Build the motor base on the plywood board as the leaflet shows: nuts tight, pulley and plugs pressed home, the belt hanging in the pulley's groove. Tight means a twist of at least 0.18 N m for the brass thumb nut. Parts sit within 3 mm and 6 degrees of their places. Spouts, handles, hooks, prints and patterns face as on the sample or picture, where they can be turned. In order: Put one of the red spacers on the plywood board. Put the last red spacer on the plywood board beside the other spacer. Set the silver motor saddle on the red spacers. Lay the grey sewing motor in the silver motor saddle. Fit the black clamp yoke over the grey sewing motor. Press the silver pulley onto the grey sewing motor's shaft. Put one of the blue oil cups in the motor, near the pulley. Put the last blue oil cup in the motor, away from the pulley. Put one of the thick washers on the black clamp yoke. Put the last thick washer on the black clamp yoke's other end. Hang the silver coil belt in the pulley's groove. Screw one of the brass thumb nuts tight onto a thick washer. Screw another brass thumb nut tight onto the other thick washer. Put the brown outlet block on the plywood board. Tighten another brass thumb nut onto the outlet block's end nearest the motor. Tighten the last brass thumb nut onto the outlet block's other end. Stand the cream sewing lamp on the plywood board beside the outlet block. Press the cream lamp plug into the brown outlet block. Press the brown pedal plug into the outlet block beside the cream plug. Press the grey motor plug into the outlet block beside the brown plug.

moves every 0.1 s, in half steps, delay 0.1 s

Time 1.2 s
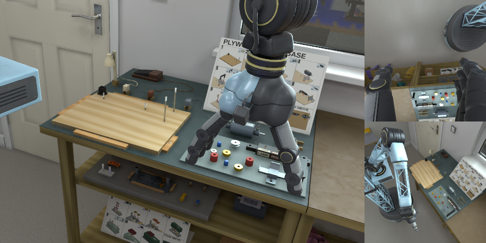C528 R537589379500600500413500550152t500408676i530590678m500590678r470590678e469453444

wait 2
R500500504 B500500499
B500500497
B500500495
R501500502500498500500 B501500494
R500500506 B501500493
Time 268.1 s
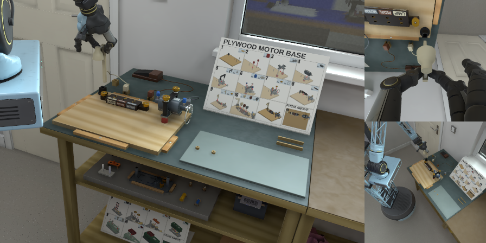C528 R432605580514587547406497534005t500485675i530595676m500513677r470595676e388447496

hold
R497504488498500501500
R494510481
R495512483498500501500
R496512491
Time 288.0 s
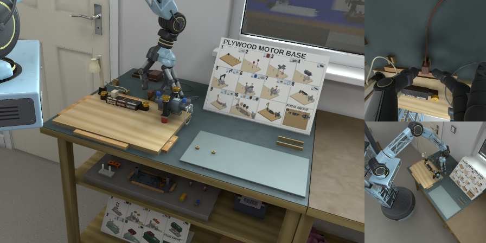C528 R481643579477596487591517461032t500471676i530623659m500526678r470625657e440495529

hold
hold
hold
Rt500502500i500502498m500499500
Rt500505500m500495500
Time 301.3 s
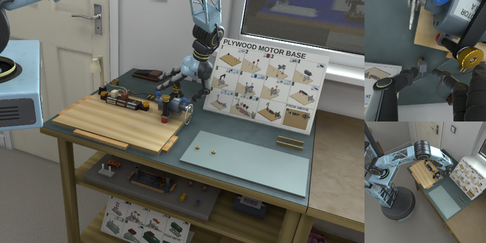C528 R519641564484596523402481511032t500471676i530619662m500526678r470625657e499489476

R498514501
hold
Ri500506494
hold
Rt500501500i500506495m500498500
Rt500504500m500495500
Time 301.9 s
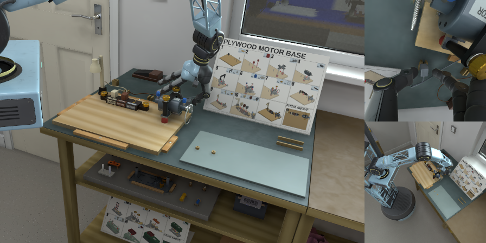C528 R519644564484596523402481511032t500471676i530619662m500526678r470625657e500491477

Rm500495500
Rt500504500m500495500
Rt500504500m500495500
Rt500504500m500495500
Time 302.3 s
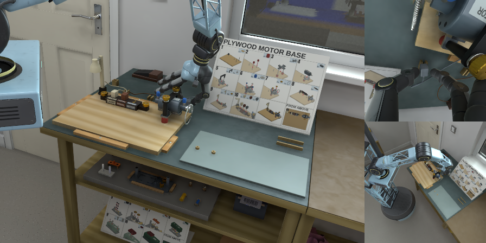C528 R519644564484596523402481511024t500475676i530624657m500522678r470625657e500491477

Rt500504500m500495500
Rt500499500m500498500
Rt500509497i500498501m500485494r500497502
Rt500520492i500495504m500469484r500493506
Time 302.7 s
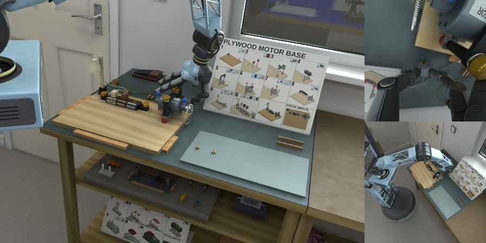C528 R519644564484596523402481511018t500477676i530625657m500518679r470625657e500491477

R499498498t500529486i500493506m500458475r500493506
R499484498i500492506r500492506
R500466500t500529486i500492506m500459475r500492506
R500446500i500492506r500492506
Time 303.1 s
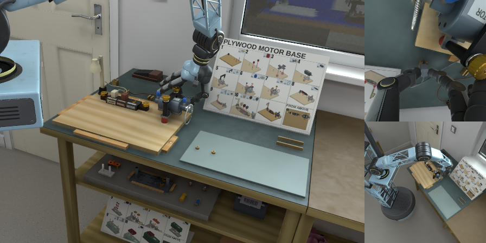C528 R519643564484596523402481511013t500479675i530618663m500515677r470617663e500490476

R497434499i500492505r500492505
R479428496500502500500i500492505r500492505
R455430490498506501500i500492505r500492505
R427450484496510501500i500492505r500492505
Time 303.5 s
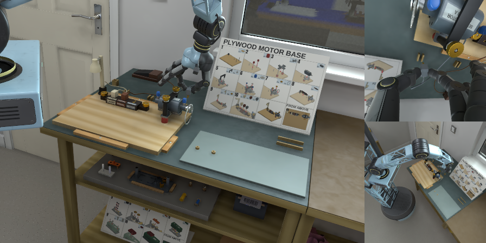C528 R517630564484596523402482511013t500479675i530607670m500515677r470607670e496481473

R408474481496512501500
R401486480496512501500e440444516
R401486480496512501500e436446517
R399486480496512500500e437450515
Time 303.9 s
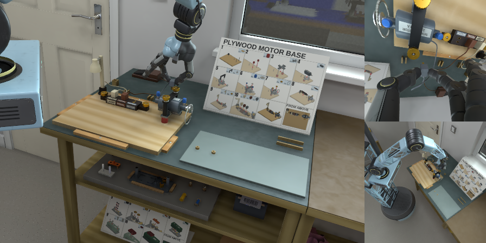C528 R499623560486596523404481520013t500479675i530600675m500515677r470599675e484467473

R400488478496514500500e439454514
R401490480496512501500e438458517
R404500481496512501500
R429532485498510501500
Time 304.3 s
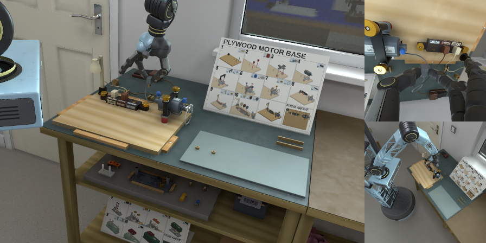C528 R478620555488597522406482530013t500479675i530599675m500515677r470599675e471457477

R460562492
R485566495
R496548500
R499524498500500500500
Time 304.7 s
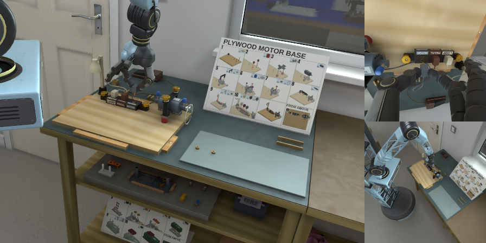C528 R467630553489597521408482534013t500479675i530599675m500515677r470599675e468460485

hold
hold
R500498500
R500500500
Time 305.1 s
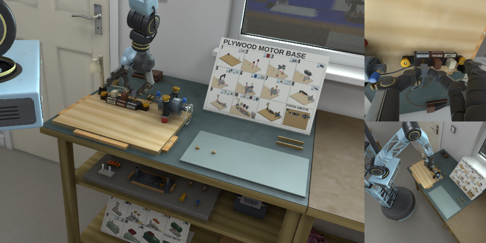C528 R467633553489597521408482534013t500479675i530599675m500515677r470599675e469463486

R498506501500500496500
R494510502500498489500
R493512505501498491500
R499512503
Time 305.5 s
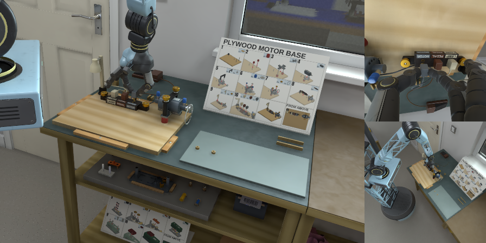C528 R467635553492597521407485534013t500479675i530599675m500515677r470599675e466463489

R503508497
hold
hold
hold
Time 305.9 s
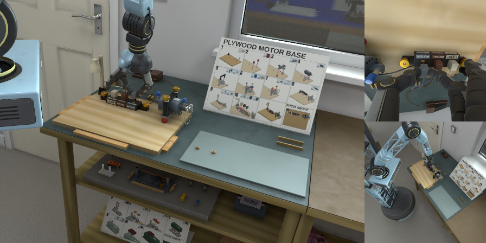C528 R466636554494597522407487533013t500479675i530599675m500515677r470599675e464463491

R500500500499500498500
R499496498497500499500
R500496496
R502498495
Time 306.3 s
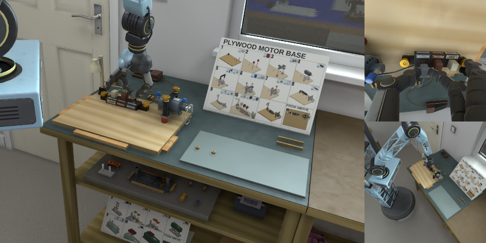C528 R466635554494598521407487533013t500479675i530599675m500515677r470599675e463462491

R502502495
R499502496
R499502496
R499500496
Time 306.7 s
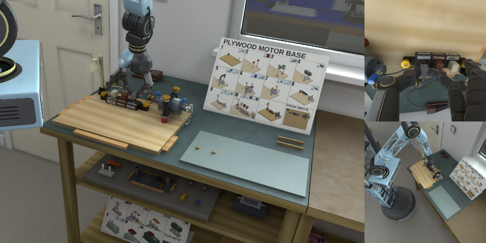C528 R467635553494598521407487533013t500479675i530599675m500515677r470599675e463462491

R499500496
R499502496
R499502496
Ri500499500m500460477
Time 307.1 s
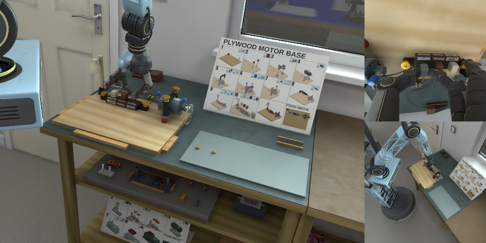C528 R466636552494598521407487533013t500479675i530599675m500515677r470599675e463462491

R500502500
R501506502
Ri500498501
hold
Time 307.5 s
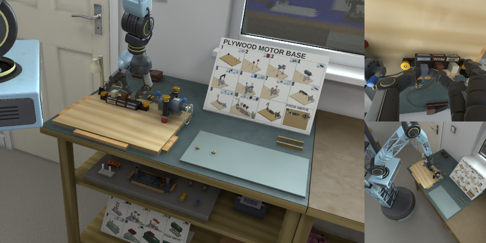C528 R466636552494598521407487533013t500479675i530598675m500515677r470599675e464463491

hold
R500506500
R500514500
R500518500
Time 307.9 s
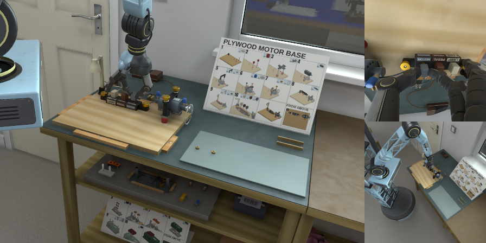C528 R466637552494598521407487533013t500479675i530596676m500515677r470599675e464463492

R499518498
R499520498
R500520500
R500520500t500528487i500499500m500459476
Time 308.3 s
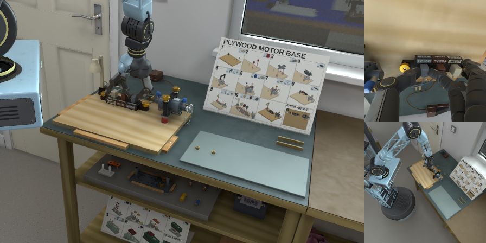C528 R466639552494598521407487533013t500479675i530596676m500515677r470599675e465465493

R500516500
R500506500
R500498500
R500496500
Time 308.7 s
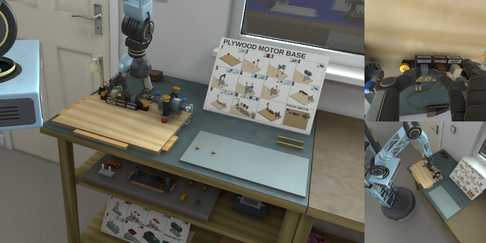C528 R466639552494598521407487533013t500479675i530595676m500515677r470599675e465465493

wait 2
R502498499t500515494m500477490
Rt500501500m500499500
Rt500499500m500500501
R502500499m500500499
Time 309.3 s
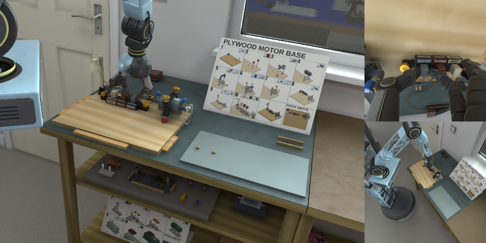C528 R466639552494598521407487533015t500478675i530595676m500516678r470599675e465465493

Rt500499499
Rm500500499
R502498499t500499500
R500488500t500495500i500504498m500504500r500503498
R500474500t500491501i500516491m500511500r500514491
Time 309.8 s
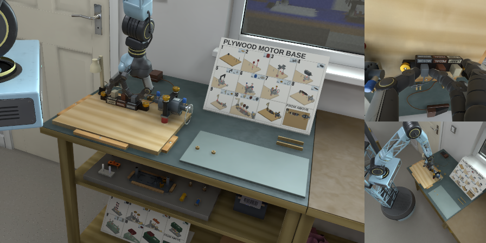C528 R467639552494598521407487533019t500477675i530595676m500519677r470599675e465464492

R499456498t500488501i500520489m500515500r500516490
R503446497t500487501i500519488m500514501r500516489
R519440484496506500500t500487500i500514490m500512500r500513490
R539438469491512499500t500487500i500506495m500511500r500509492e466454464
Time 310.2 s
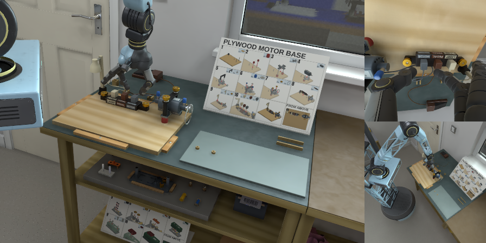C528 R467630552494598521407487533043t500466676i530616665m500532678r470614665e462459487

R554440457487516499500t500487500i500505496m500511500r500506495e467458466
R558446451486518497500t500487500i500505496m500511500
R563450447486518497500t500487500i500504496m500511500
R561452447484518498500t500488500m500512500
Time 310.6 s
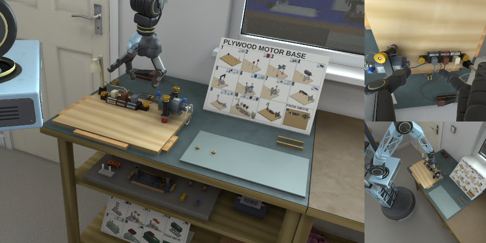C528 R477618543497599513411492544071t500451676i530622659m500546678r470624657e456449479

R560454450485518500500t500488500i500503497m500512500
R554458457487516499500t500493500i500505496m500508500
R542468466488514498500
R527478476493508499500t500499500i500503497
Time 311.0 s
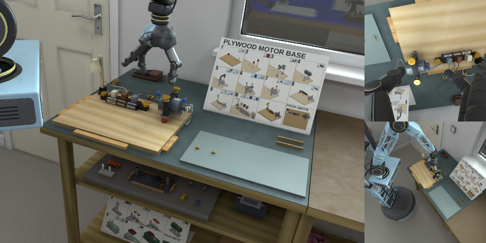C528 R490608532499600504417497556098t500438676i530622659m500559678r470624657e453444473

R513490488496504500500
hold
hold
hold
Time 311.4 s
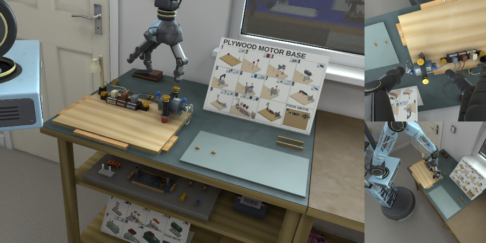C528 R493605529499600500420499560099t500437676i530625656m500560678r470624657e452443472

hold
hold
hold
hold
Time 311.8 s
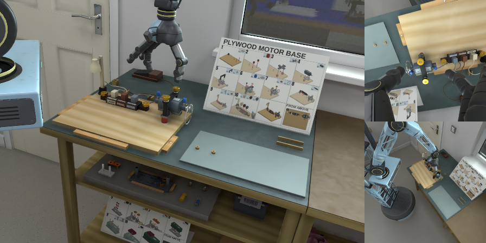C528 R493605529500600500420500559100t500437676i530625656m500560678r470624657e452443472

hold
hold
hold
hold
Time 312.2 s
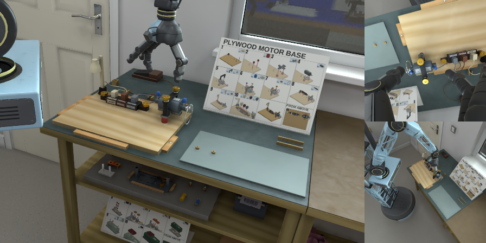C528 R493605529500600500420500559100t500437676i530625656m500560678r470624657e452443472

done
